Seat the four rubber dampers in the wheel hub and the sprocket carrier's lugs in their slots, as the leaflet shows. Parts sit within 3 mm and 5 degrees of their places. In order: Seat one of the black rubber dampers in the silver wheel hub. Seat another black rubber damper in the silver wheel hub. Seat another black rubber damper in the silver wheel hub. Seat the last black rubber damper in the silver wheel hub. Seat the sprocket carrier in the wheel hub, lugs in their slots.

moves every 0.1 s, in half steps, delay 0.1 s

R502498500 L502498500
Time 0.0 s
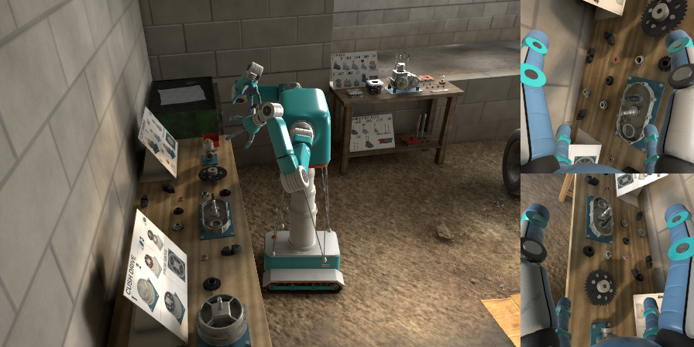C531 R477691731479550416405511530126t500427623i572500623m500572623r428500623e463713824 L470695655427560533550513586126t500573623i573500623m500427623r427500623e529721599

R502492500 L502494500
R502482500e502480506 L502482500e490490502
R502468500e504464510 L502466500e486478504
R502456502e504452510 L502456500e488466504
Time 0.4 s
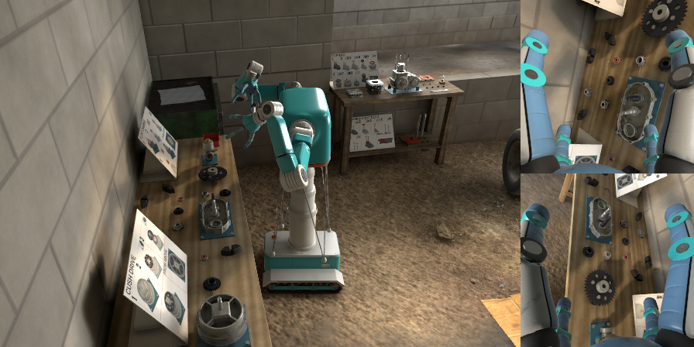C531 R477689731479550416405511530126t500427623i572500623m500572623r428500623e463711824 L470693655427560533550513586126t500573623i573500623m500427623r427500623e528719599

R502448500e504448506 L502448500e490456502
R502446500e504446504 L502446500e492452502
R502448500e504450504 L502450500e494456502
R502452500e504452506 L502452502e496458502
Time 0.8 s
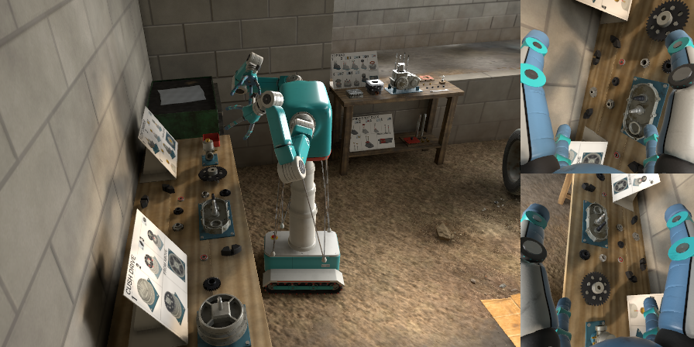C531 R477678731479550416405511530126t500427623i572500623m500572623r428500623e464699826 L470682655427561533550513586126t500573623i573500623m500427623r427500623e526710600

R502454500e504454506 L502452502e496458502
R500456500e502456506 L500454500e496462502
R500456500e502456506 L500456500e496462502
R500452500e502452506 L500454500e496460502
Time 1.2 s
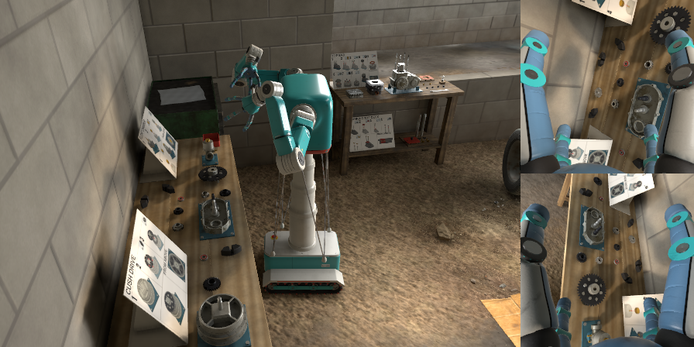C531 R477667731479550416405511530126t500427623i572500623m500572623r428500623e465686827 L470671655427560533550513586126t500573623i573500623m500427623r427500623e524698600

R502456500e502456506 L502458500e494464502
R502468500e502466506 L502468500e494476502
R502484500e502480506 L502482500e496490502
Le496498502
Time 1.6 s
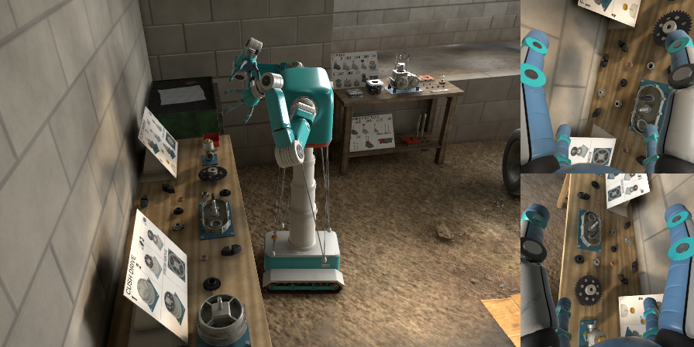C531 R477660731479550416405511530126t500427623i572500623m500572623r428500623e465679828 L470664655427560533550513586126t500573623i573500623m500427623r427500623e523693601

hold
hold
hold
hold
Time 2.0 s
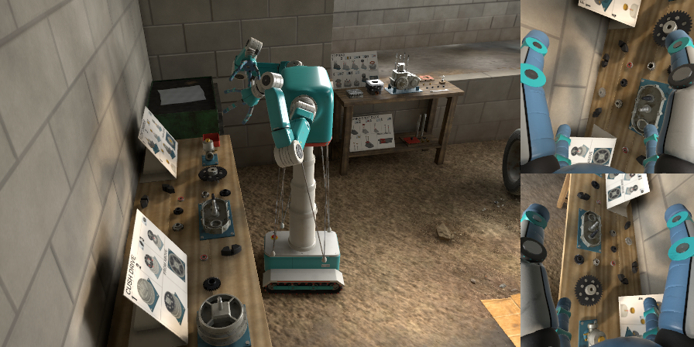C531 R477660731479550416405511530126t500427623i572500623m500572623r428500623e465678828 L470664655427560533550513586126t500573623i573500623m500427623r427500623e523692601

B500500502
L500498500 B500500507
B500500514
B500500522
B500501529
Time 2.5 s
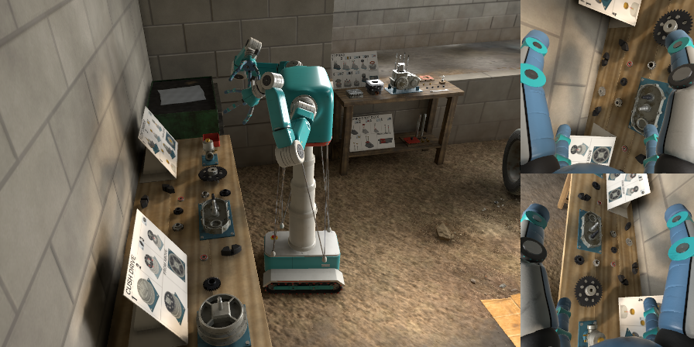C531 R477660730481550416405511528126t500427623i572500623m500572623r428500623e464678827 L471664654427561532548513587126t500573623i573500623m500427623r427500623e525692601

L506496498 B500502535
B500503541
B500504546
B500505552
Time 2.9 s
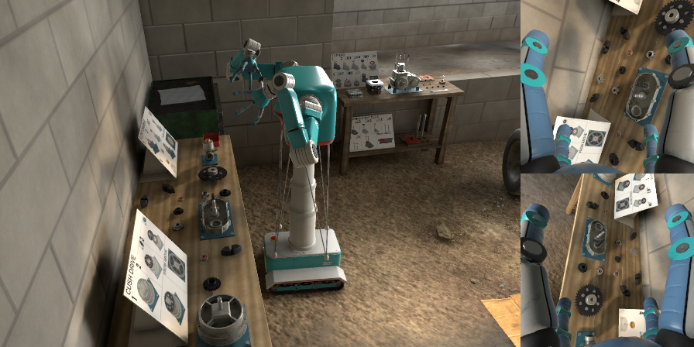C531 R479660723490550414402511517126t500427623i572500623m500572623r428500623e454678816 L483664647424560523538513592126t500573623i573500623m500427623r427500623e545692600

R502496500 B500506556
B500508561
R500498498 B500509566
L502498500 B500511569
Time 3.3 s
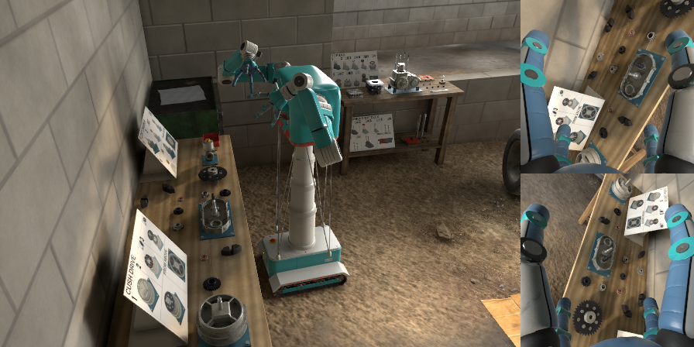C531 R484660714503550414401511502126t500427623i572500623m500572623r428500623e445678804 L498664639421560511524513596126t500573623i573500623m500427623r427500623e564692601

B501513571
B501515573
L500498498 B501517575
B501519579
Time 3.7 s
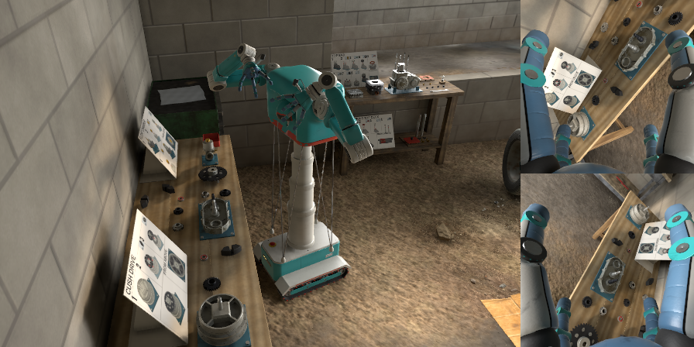C531 R492660701522550417403511480126t500427623i572500623m500572623r428500623e435678781 L522664632421560494502513599126t500573623i573500623m500427623r427500623e595693610

B502522580
R502498500 B503524582
B505526580
B505528573
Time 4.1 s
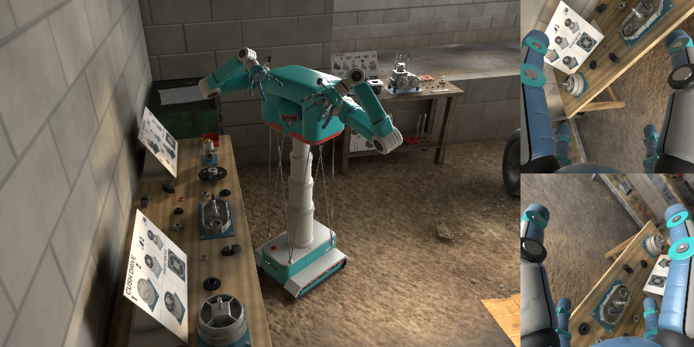C531 R507660689545550427412510453126t500427623i572500623m500572623r428500623e429678744 L556664631426560471473513595126t500573623i573500623m500427623r427500623e635693634

B505530568
B505532565
B504534565
B503536558
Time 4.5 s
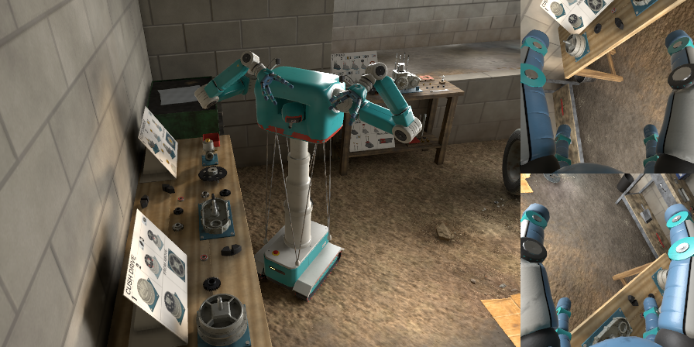C531 R521660680563550440427511432126t500427623i572500623m500572623r428500623e431678714 L583664636436560453450513586126t500573623i573500623m500427623r427500623e659693658

B503538556
B503540552
B502543546
B501544541
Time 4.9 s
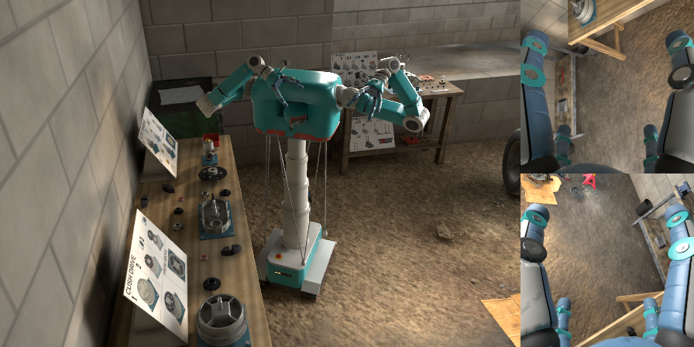C531 R532660675573550453441511420126t500427623i572500623m500572623r428500623e436678695 L602664644446560442435513574126t500573623i573500623m500427623r427500623e670693677

B501546535
L500498500 B500548532
B500550526
B500551522
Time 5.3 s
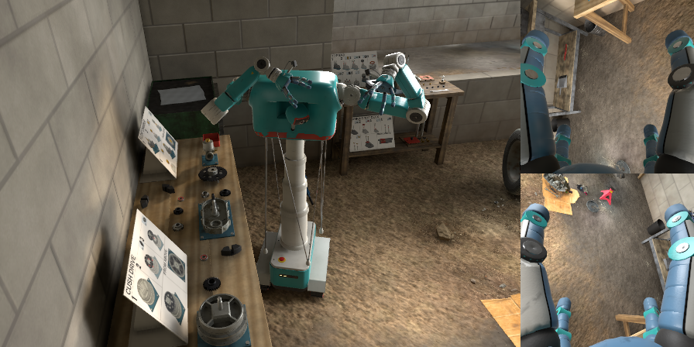C531 R543660673579550466455511411126t500427623i572500623m500572623r428500623e445678677 L616664654456560433423513563126t500573623i573500623m500427623r427500623e678693698

L498496502 B499552516
B498554507
B498554508
B497554507
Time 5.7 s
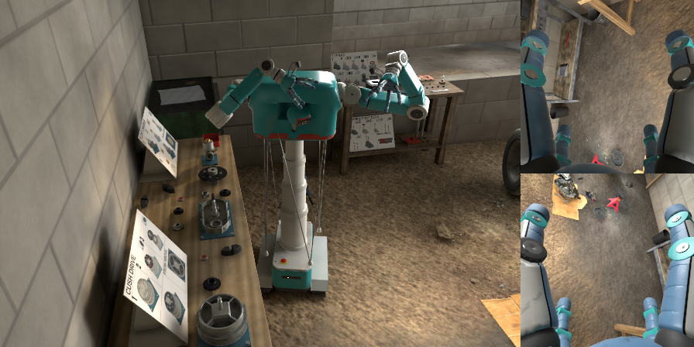C531 R548660671582550473463511408126t500427623i572500623m500572623r428500623e450678668 L623664658462560430418513556126t500573623i573500623m500427623r427500623e681693708

hold
B501555501
B513555513
R504498498 L504500498 B527556510
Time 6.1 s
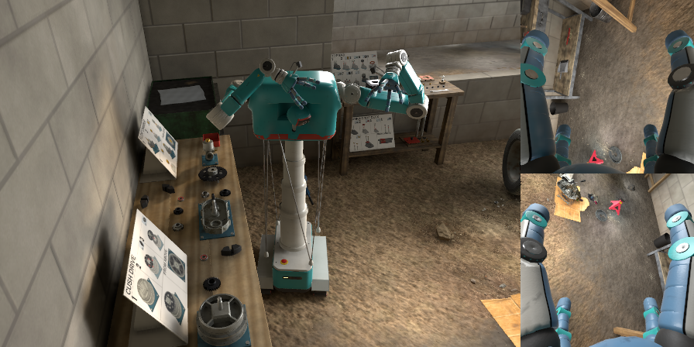C531 R551660671583550477467510406126t500427623i572500623m500572623r428500623e455678658 L626663662465560428416514552126t500573623i573500623m500427623r427500623e683692712

B539554512
B548553517
B555553523
B558554524
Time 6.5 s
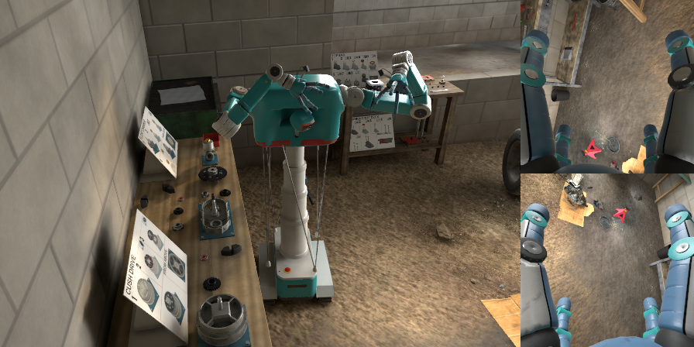C531 R558660651585550486478511403126t500427623i572500623m500572623r428500623e464678627 L635664650473560425411513543126t500573623i573500623m500427623r427500623e685693706

B557554524
B553554521
B545554513
B535555504
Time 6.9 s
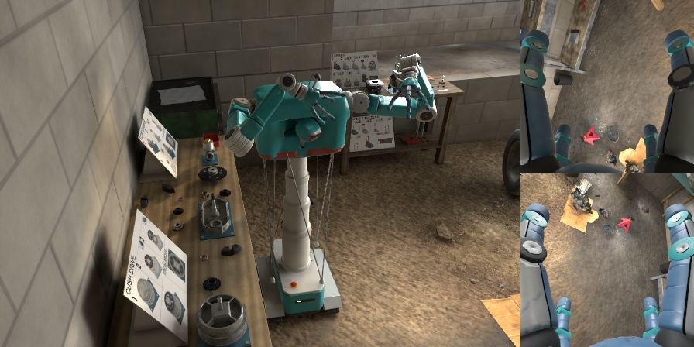C531 R569660629586551496489511401126t500427623i572500623m500572623r428500623e476678600 L645664637482561423406513532126t500573623i573500623m500427623r427500623e687693700

B522556494
B509556484
B505557476
L496496504 B510556481
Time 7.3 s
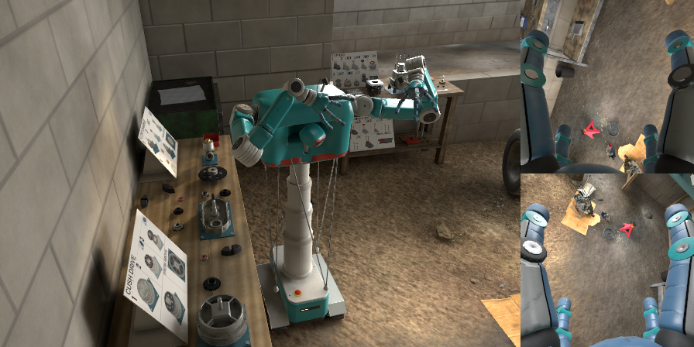C531 R573660619586551499493511401126t500427623i572500623m500572623r428500623e481678586 L649664630485561422405513529126t500573623i573500623m500427623r427500623e689693694

B520555478
B529553463
R498500490 B536552451
B543550442
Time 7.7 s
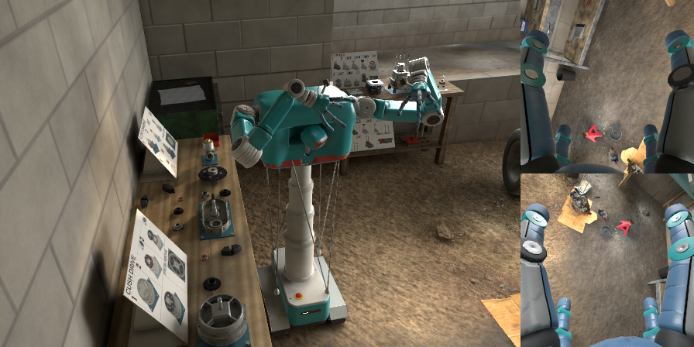C531 R574660612586551498492511401126t500427623i572500623m500572623r428500623e482678579 L650664622484560422405513530126t500573623i573500623m500427623r427500623e691692686

L498498504 B550548437
L500500494 B555545432
B560544428
B564541424
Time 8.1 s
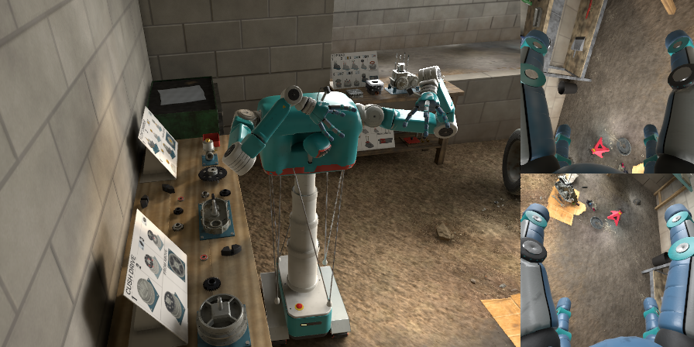C531 R570660590586550490482510402126t500427623i572500623m500572623r428500623e475678566 L647664592477560424409513538126t500573623i573500623m500427623r427500623e694692652

B567538423
L498498498 B568535422
B567533420
R498498500 L498498500 B566530421
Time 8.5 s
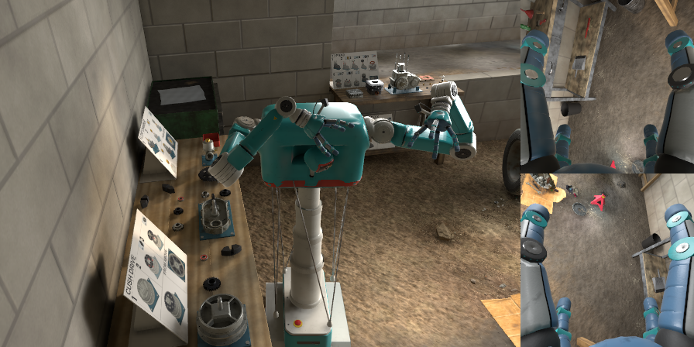C531 R562660559584550478469511406126t500427623i572500623m500572623r428500623e465678548 L638664550466560428415513551126t500573623i573500623m500427623r427500623e693692603

B564526424
B562523425
B560520427
B557518429
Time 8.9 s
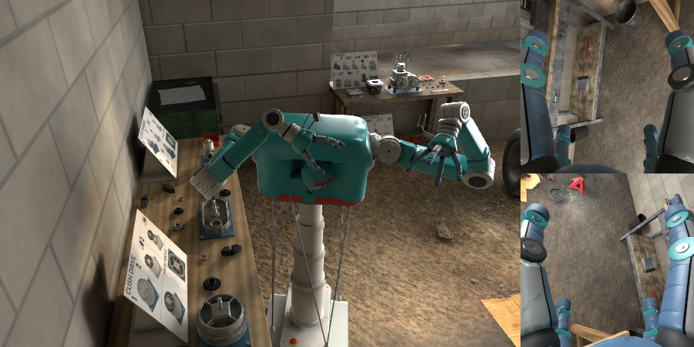C531 R549660528579550466455511411126t500427623i572500623m500572623r428500623e452678533 L623664509456560434423513563126t500573623i573500623m500427623r427500623e685692553

R500498502 B551515433
B545513438
B540511443
B533509447
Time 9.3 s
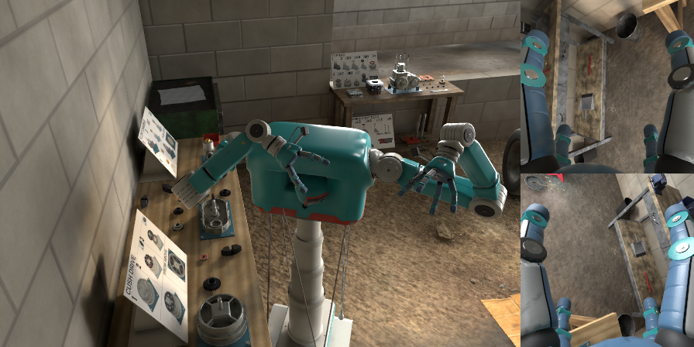C531 R535660503574550456444511418126t500427623i572500623m500572623r428500623e437678519 L605664474448561440432513572126t500573623i573500623m500427623r427500623e672692507

B525508452
L502496508 B518506458
B510506466
hold
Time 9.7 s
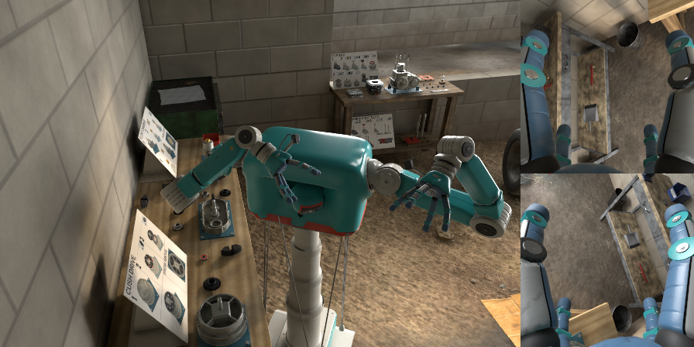C531 R527660494571550452439511421126t500427623i572500623m500572623r428500623e432678517 L596664461444561443437513576126t500573623i573500623m500427623r427500623e666692493

L502496506
R504496506 L506496508
L504498504
hold
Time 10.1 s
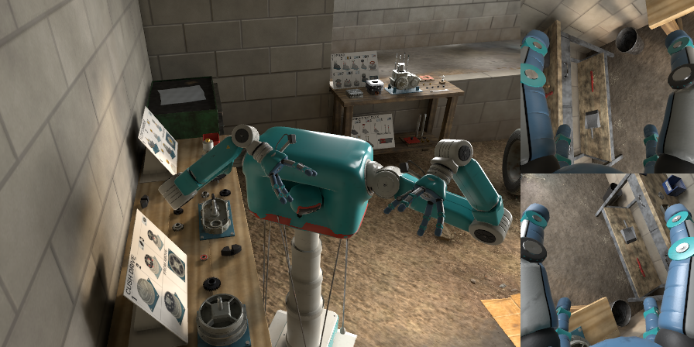C531 R525660494570550449436510424126t500427623i572500623m500572623r428500623e431678520 L593664459442560445440513579126t500573623i573500623m500427623r427500623e663692487

hold
hold
hold
hold
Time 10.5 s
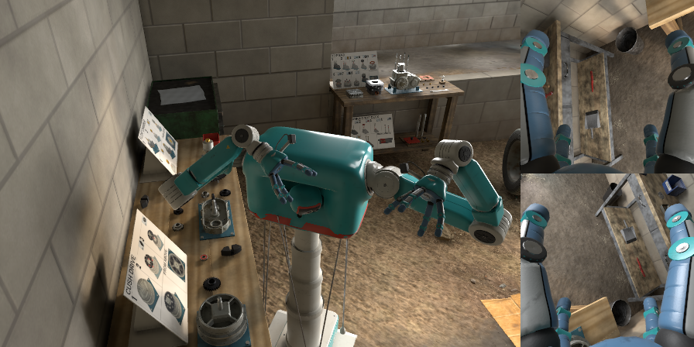C531 R525660494570550449436511424126t500427623i572500623m500572623r428500623e431678520 L592664458442560445440513579126t500573623i573500623m500427623r427500623e663692487

hold
R482512503496496506500t500507500i493500500m500493500r507500500 B500500500
R460526503490494510500t500512500i488500500m500488500r512500500
R438540502486490514500t500511500i489500500m500489500r511500500
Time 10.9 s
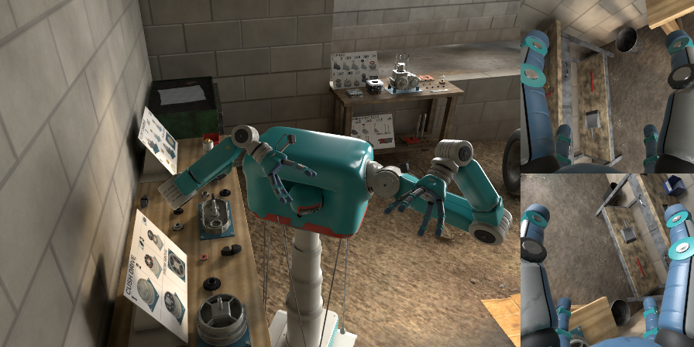C531 R522662494569551449437507422123t500432624i568500624m500568624r432500624e427681522 L593664458442560445440513579126t500573623i573500623m500427623r427500623e663692487

R426550506485486521500t500509499i490500499m500490499r510500499
R418554511483486523500t500506500i490500500m500490500r510500500
R414556511483486525500t500505500i489500500m500489500r511500500
R413558517485484525500t500505500i488500500m500488500r512500500
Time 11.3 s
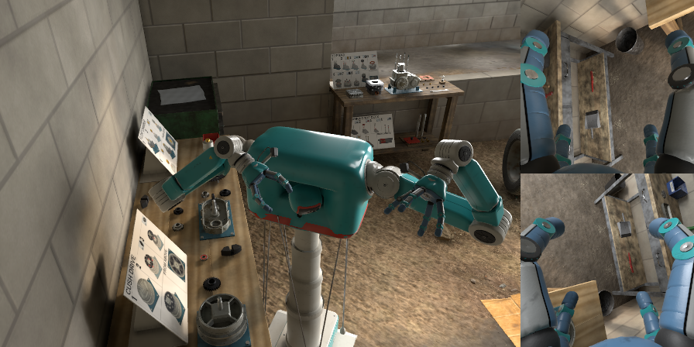C531 R508672495567554449444491417100t500443623i556500623m500556623r444500623e417689532 L592664458442560445440513579126t500573623i573500623m500427623r427500623e663692487

R413558527489484522500t500506500i489500500m500489500r511500500
R415554533491484522500t500508500i489500500m500489500r511500500
R417552537491486522500t500508500i495500500m500495500r505500500
R417552541493486522500t500509500i495500500m500495500r505500500
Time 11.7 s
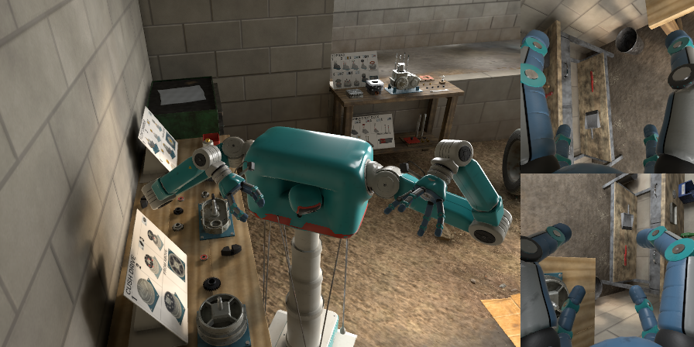C531 R488685500563560451457474413080t500450623i543500623m500543623r457500623e405700550 L592664458442560445440513579126t500573623i573500623m500427623r427500623e663692487

R417550545493484520500t500508500e475538601
R419550547495484520500t500502500i491500499m500491499r509500499e483536599
R422548549495486520500t500513498i477500494m500477494r523500494e489528600
R422548551497486520500t500504499i495500499m500495499r505500499e495524600
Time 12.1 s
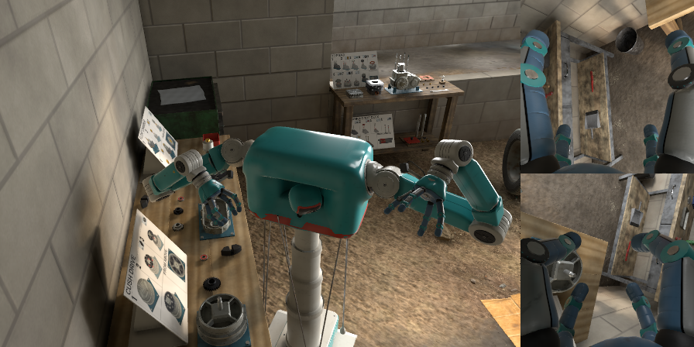C531 R467699510558568455474463411063t500459623i535500623m500535623r465500623e398709578 L592664458442560445440513579126t500573623i573500623m500427623r427500623e663692487

R422548555497486520500t500501500i507500501m500507501r493500501e503524600
R426546558499486518500e509522598
R430546562499486518500e517524593
R432546566499486518500e525526589
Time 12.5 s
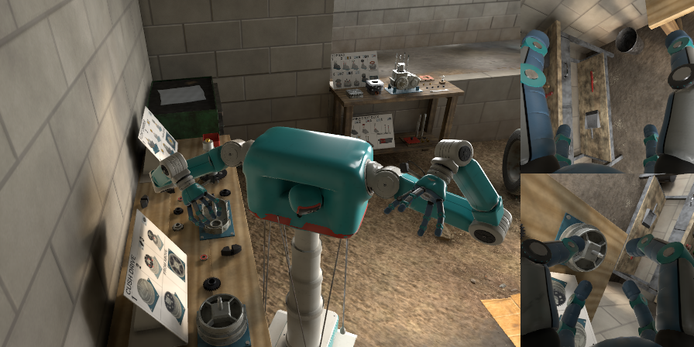C531 R452708521554573458487458410059t500463623i535500623m500535623r465500623e399713595 L592664458442560445440513579126t500573623i573500623m500427623r427500623e663692487

R434546568501486516500
R436546570501486516500
R438546574501488516500e535508587
R440544576503488516500e535492593
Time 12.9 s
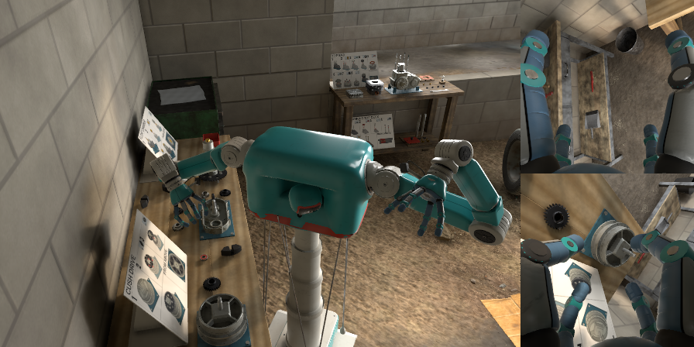C531 R437719536549579463501457410062t500462623i538500623m500538623r462500623e406719614 L592664459442560445440513579126t500573623i573500623m500427623r427500623e663692487

R443542578502488514500e537476593
R445542580502490514500e541468593
R447542582502490514500e543474581
R449540584502488514500e544476571
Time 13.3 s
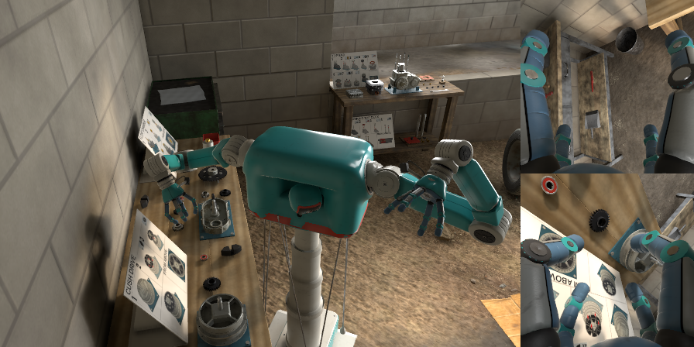C531 R424729553543584467513458410062t500462623i538500623m500538623r462500623e414715635 L592664459442560445440513579126t500573623i573500623m500427623r427500623e663692487

R449542582504488514500e542476563
R445544580505490516500e540486547
R440544576507490516500e533480541
R436546570507488516500e521468531
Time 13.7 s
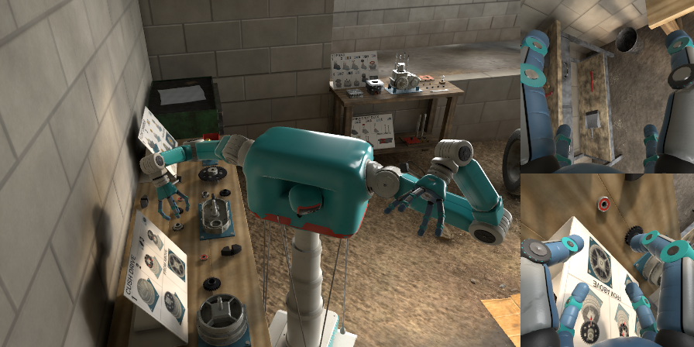C531 R412739572536589472524462411062t500462623i538500623m500538623r462500623e424711648 L593664459442560445440513579126t500573623i573500623m500427623r427500623e663692487

R432550562509488518500e511476520
R425554546511488522500
R417554529513490524500
R414550501515492526500
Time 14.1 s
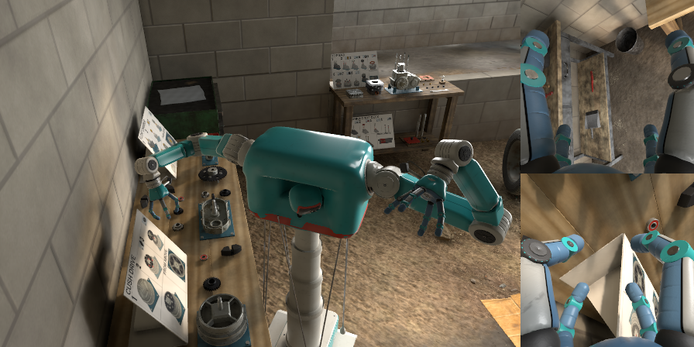C531 R394753586524595482538474411062t500462623i538500623m500538623r462500623e425706651 L593664459442560445440513579126t500573623i573500623m500427623r427500623e663692487

R415548477517492527500
R423542467517494525500
R435534466515496522500
R449526474511496516500
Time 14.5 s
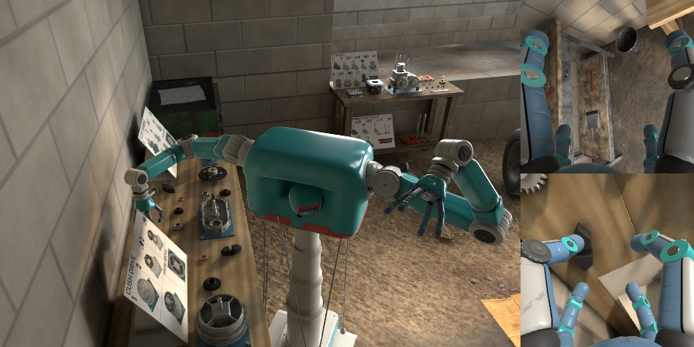C531 R378763583509599494546490412062t500462623i538500623m500538623r462500623e416705644 L592664459442560445440513579126t500573623i573500623m500427623r427500623e663692487

R463518481508498512500
R482508491
R494502498
R500498500
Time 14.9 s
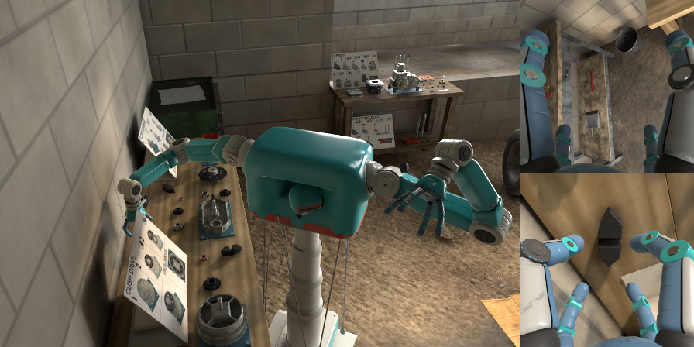C531 R369767578500600500548500412062t500462623i538500623m500538623r462500623e411705636 L592664458442560445440513579126t500573623i573500623m500427623r427500623e663692487

hold
hold
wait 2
R502496500
hold
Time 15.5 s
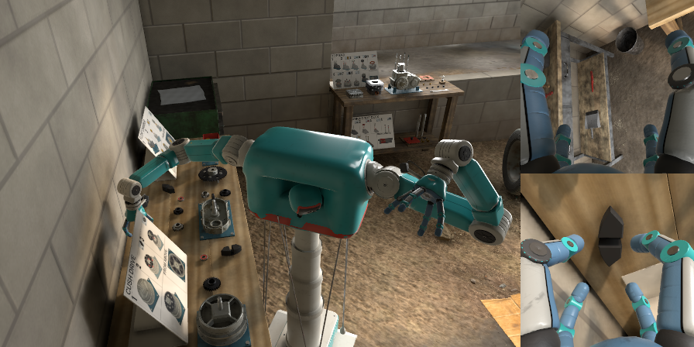C531 R369767578500600500548500412062t500462623i538500623m500538623r462500623e411705636 L592664459442560445440513579126t500573623i573500623m500427623r427500623e663692487

hold
hold
R504526502
R508554502500502502500
R506560502
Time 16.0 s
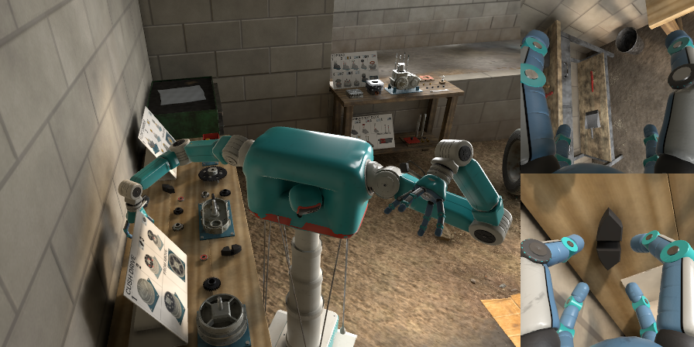C531 R370773578500600500547500412062t500462623i538500623m500538623r462500623e412708636 L593664459442560445440513579126t500573623i573500623m500427623r427500623e663692487

R504550502i499500500m500499500r501500500
R502538500t500504499i494500499m500494499r506500499
R500524500t500502500i498500500m500498500r502500500
R500510502t500504499i495500499m500495499r505500499
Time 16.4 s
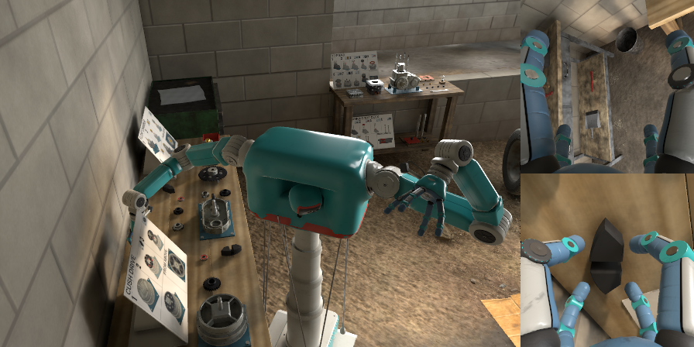C531 R371782578500600500547500412058t500464623i535500623m500535623r465500623e413712635 L592664459442560445440513579126t500573623i573500623m500427623r427500623e663692487

Rt500500501i501500500m500501500r499500500
R500498500
Rt500503501i497500501m500497501r503500501
Rt500505500
Rt500506499i496500500m500496500r504500500
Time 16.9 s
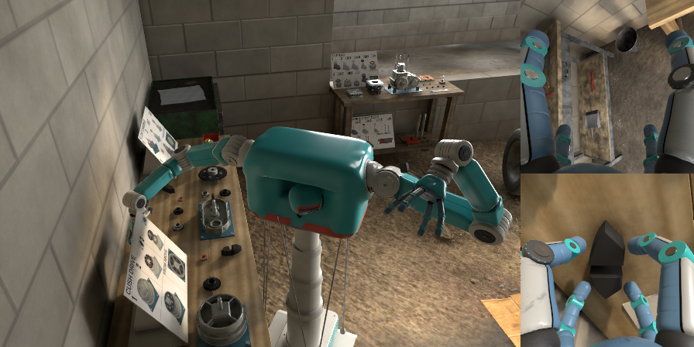C531 R371783578500600500547500412054t500466624i534500623m500534623r466500623e413713635 L592664459442560445440513579126t500573623i573500623m500427623r427500623e663692487

Rt500506500i495500500m500495500r505500500
Rt500505500i495500500m500495500r505500500
Rt500501499i497500499m500497499r503500499
Rt500504498i492500497m500492497r507500497
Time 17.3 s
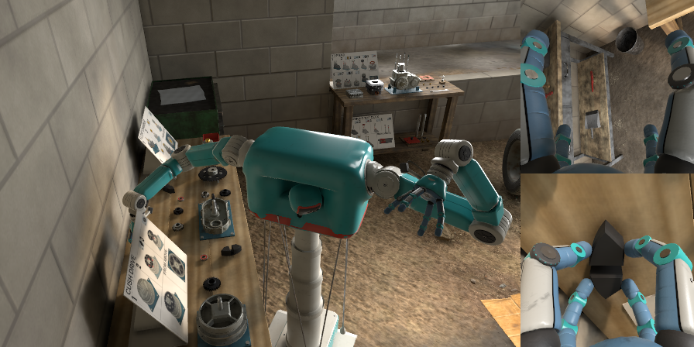C531 R371783578500600500547500412045t500471623i530500623m500530623r470500623e413713635 L592664459442560445440513579126t500573623i573500623m500427623r427500623e663692487

Rt500508496i487500495m500487495r512500495
Rt500509497r512500496
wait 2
R506476502t500507498
R512452504
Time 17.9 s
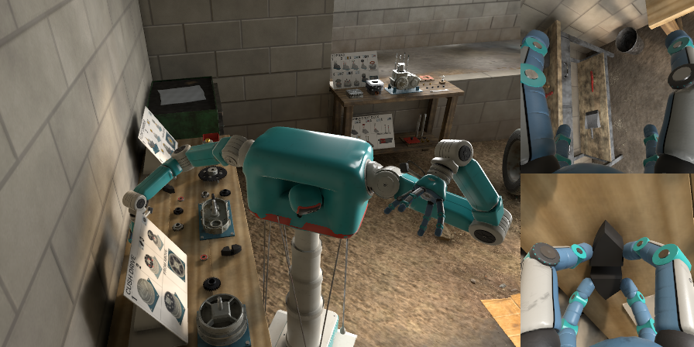C531 R371782578500600500547500412042t500473622i528500622m500528622r472500622e413712636 L592664459442560445440513579126t500573623i573500623m500427623r427500623e663692487

R526432507500498500500
R540420511500496498500
R555416516500494498500
R563418518500494500500
